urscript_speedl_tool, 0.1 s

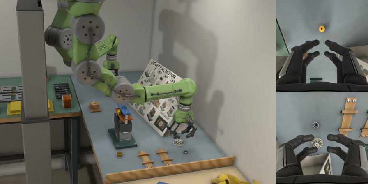R 255 830 1339, 0 100 0, -95 0 -31, 30, tips 18 -26 130, 18 20 129, -18 20 129, -18 -20 129. L -113 793 1843, 0 100 0, 95 0 30, 14, tips 18 15 147, 18 -15 146, -18 -15 147, -18 15 147. Base. Camera 1703, 3 42 91, 100 -7 0

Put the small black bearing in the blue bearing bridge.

speedl(in_tool([0.022, -0.020, 0.048, 0.00, 0.00, 0.00]), a=5) # right
rq_move(199) # right
set_thumb([0.000, -0.014, 0.014]) # right
set_index([0.000, 0.060, 0.021]) # right
set_middle([0.000, 0.059, 0.021]) # right
set_ring([0.000, -0.068, 0.022]) # right
speedl(in_tool([0.000, 0.000, 0.000, 0.00, 0.00, 0.00]), a=5) # left
rq_move(226) # left
set_thumb([0.000, 0.000, 0.000]) # left
set_index([0.000, 0.000, 0.000]) # left
set_middle([0.000, 0.000, 0.000]) # left
set_ring([0.000, 0.000, 0.000]) # left
set_base([0.000, 0.000, 0.00])
